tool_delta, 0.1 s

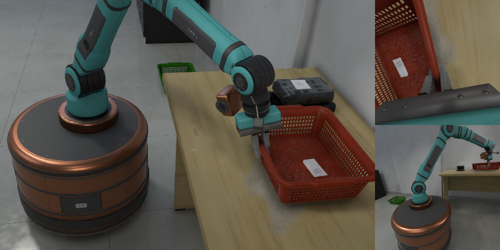R 232 690 890, 22 97 -11, -97 21 -16, 14. Camera 1490, 3 57 82, 100 -5 0

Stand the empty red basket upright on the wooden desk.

R498504515501500500486
